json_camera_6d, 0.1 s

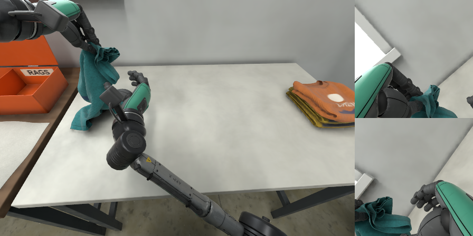R -156 -103 416, -70 -52 49, 72 -50 49, 57, tips 15 11 125, 21 82 125, 4 83 126, -13 84 121, -28 86 109. L -213 -183 379, 8 22 97, -16 97 -21, 0, tips 15 -38 125, 24 -51 126, 3 -52 125, -12 -47 122, -28 -49 109. Base. Head -4 36. Camera 422, 1 -67 -74
{"right": {"position": [-0.156, -0.103, 0.416], "rotation": [0.004, -0.692, -0.722, 0.716, -0.502, 0.486], "gripper": 0.057, "thumb": [0.015, 0.011, 0.125], "index": [0.021, 0.082, 0.125], "middle": [0.004, 0.083, 0.126], "ring": [-0.013, 0.084, 0.121], "little": [-0.028, 0.086, 0.109]}, "left": {"position": [-0.213, -0.183, 0.379], "rotation": [0.985, 0.136, -0.111, -0.156, 0.966, -0.206], "gripper": 0.000, "thumb": [0.015, -0.038, 0.125], "index": [0.024, -0.051, 0.126], "middle": [0.003, -0.052, 0.125], "ring": [-0.012, -0.047, 0.122], "little": [-0.028, -0.049, 0.109]}, "base": [0.000, 0.000, 0.000], "head": [-0.068, 0.630]}

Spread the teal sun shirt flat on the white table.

{"right": {"position": [-0.169, -0.110, 0.422], "rotation": [0.005, -0.693, -0.721, 0.746, -0.478, 0.464], "gripper": 0.057, "thumb": [0.015, 0.011, 0.125], "index": [0.021, 0.083, 0.125], "middle": [0.004, 0.083, 0.126], "ring": [-0.013, 0.084, 0.121], "little": [-0.028, 0.086, 0.109]}, "left": {"position": [-0.213, -0.183, 0.378], "rotation": [0.984, 0.136, -0.111, -0.157, 0.966, -0.206], "gripper": 0.000, "thumb": [0.018, -0.061, 0.116], "index": [0.020, -0.038, 0.121], "middle": [0.004, -0.045, 0.122], "ring": [-0.012, -0.047, 0.122], "little": [-0.027, -0.049, 0.109]}, "base": [0.000, 0.000, 0.000], "head": [-0.069, 0.631]}
